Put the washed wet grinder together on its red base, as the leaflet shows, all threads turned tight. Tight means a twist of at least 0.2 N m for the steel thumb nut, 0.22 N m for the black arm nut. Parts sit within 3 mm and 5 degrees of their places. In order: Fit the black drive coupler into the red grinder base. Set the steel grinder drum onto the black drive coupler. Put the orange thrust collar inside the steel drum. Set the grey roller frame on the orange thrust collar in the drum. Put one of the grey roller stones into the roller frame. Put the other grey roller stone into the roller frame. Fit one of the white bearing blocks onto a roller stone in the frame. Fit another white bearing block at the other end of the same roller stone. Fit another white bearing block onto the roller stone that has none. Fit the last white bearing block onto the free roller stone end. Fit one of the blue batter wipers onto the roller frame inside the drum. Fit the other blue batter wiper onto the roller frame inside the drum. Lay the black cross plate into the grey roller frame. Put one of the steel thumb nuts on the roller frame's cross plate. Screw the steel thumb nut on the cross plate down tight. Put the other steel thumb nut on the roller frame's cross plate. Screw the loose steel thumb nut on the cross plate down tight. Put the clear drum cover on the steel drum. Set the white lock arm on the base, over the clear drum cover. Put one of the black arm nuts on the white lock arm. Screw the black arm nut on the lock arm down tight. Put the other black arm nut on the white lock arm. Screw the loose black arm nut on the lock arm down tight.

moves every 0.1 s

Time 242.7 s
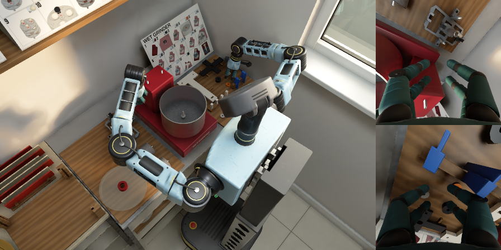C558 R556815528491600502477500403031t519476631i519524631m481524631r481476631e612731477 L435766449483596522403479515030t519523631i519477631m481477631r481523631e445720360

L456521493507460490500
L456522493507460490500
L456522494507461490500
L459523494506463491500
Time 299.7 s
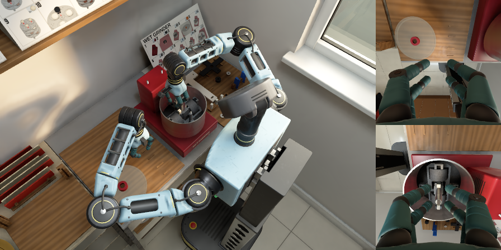C558 R486754441501600500425501566024t519480631i519520631m481520631r481480631e552707478 L451758383500600500569500572031t519524631i519477631m481477631r481523631e438715309

R542479540500467500500
R549492547500462500500
R551505549500460499500e559517514
R551515549500460499500t500501499
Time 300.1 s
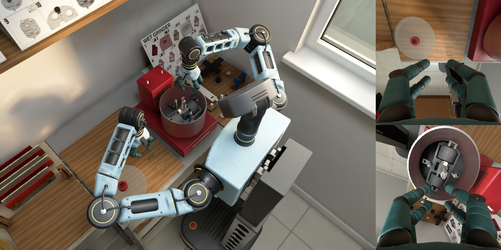C558 R501749455500600500405500531024t519480631i519520631m481520631r481480631e569711484 L451758383500600500569500572031t519524631i519477631m481477631r481523631e438715309

R549527546500461499500
R547537544500462499500
R545545542501464499500
R543548541501465499500
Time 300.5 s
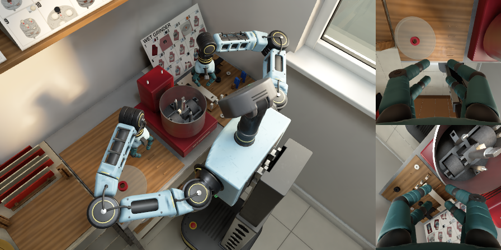C558 R516760471500600499401499486023t519481631i519520631m481520631r481480631e590720485 L451758383500600500569500572031t519524631i519477631m481477631r481523631e438715309

R543549540501466499500
R543549540501466499500
R542549539501467500500
R540550536501469500500
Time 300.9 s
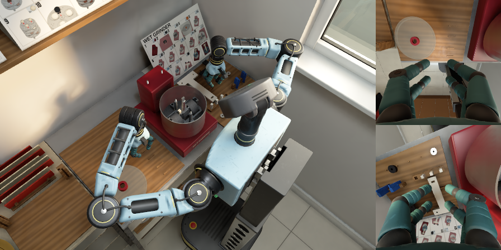C558 R530776484500600499414500449023t519481631i519520631m481520631r481480631e607726480 L451758383500600500569500572031t519524631i519477631m481477631r481523631e438715309

R532549529501475500500
R524548520501482499500
R514545512501489499500
R508542505
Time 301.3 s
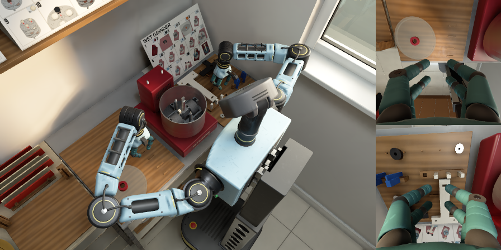C558 R539793493500600499429500430023t519481631i519520631m481520631r481480631e613728476 L452758383500600500569500572031t519524631i519477631m481477631r481523631e438715309

R504537501
R502532500
R501521499
hold
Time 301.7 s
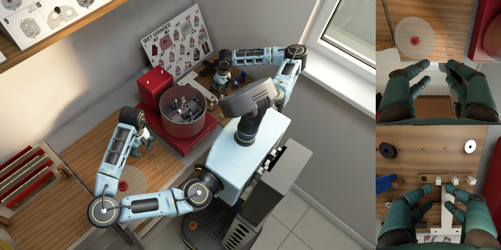C558 R540804494501600500430500428023t519481631i519520631m481520631r481480631e612730477 L451758383500600500569500572031t519524631i519477631m481477631r481523631e438715309

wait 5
R500499499
hold
hold
R500507498500499500500t500501500i500497499m500497499r500503499
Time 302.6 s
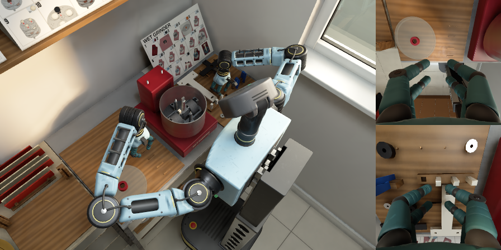C558 R540805494500600500430500428023t519481631i519520631m481520631r481480631e612730477 L451758383500600500569500572031t519524631i519477631m481477631r481523631e438715309

R499515498t500504499i500492498m500492498r500508498
R499520499t500501500i500497500m500498500r500503500
R499519499t500505499i500492498m500492498r500508498
R500513499t500501500i500499500m500499500r500501500
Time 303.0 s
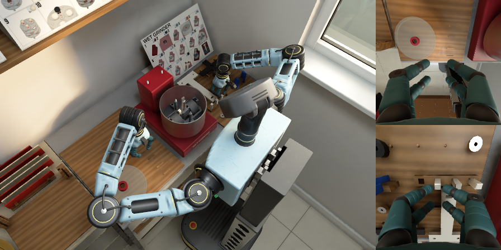C558 R539811493501600500431500428015t519483630i519515630m481515630r481485630e610731478 L451758383500600500569500572031t519524631i519477631m481477631r481523631e438715309

Rt500499501i500503501m500503501r500497501
Rm500505502
Rt500503501i500498501m500498501r500502501
Ri500497501m500497501r500503501
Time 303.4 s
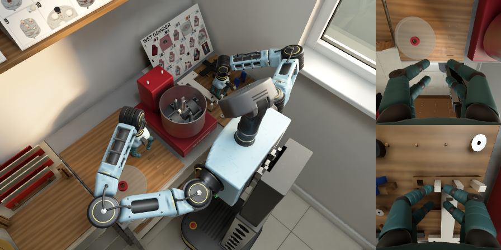C558 R539812493500600500431500428016t519483631i519516631m481516631r481484631e610731478 L451758383500600500569500572031t519524631i519477631m481477631r481523631e438715309

Rt500505500i500496500m500496500r500504500
Rt500503499i500496499m500496499r500503499
Rt500507497i500489496m500489496r500510496
Rt500511495i500483492m500484493r500516493
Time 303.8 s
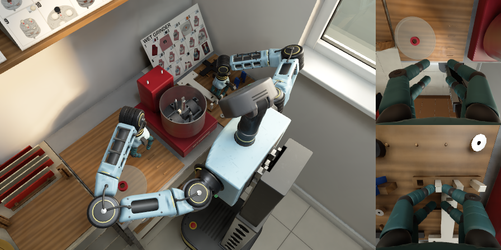C558 R539812493500600500431500428009t519487631i519513631m481512630r481488630e610731478 L451758383500600500569500572031t519524631i519477631m481477631r481523631e438715309

Rt500509496i500485493m500488494r500512494
Ri500486494m500493497r500508497
Rt500508497i500488495m500494497r500506497
Rt500507498m500495498r500505498
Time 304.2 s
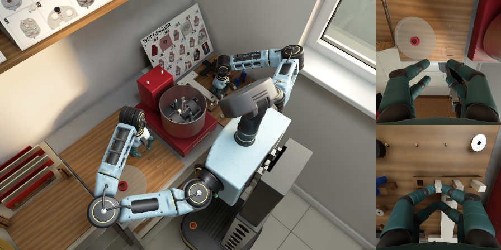C558 R539812493500600500431500428007t519488630i519512630m481506628r481494628e610731478 L451758383500600500569500572031t519524631i519477631m481477631r481523631e438715309

hold
Ri500489496m500496498
Rt500506497i500490496r500504498
R500492498t500505498i500492497m500498499r500502499
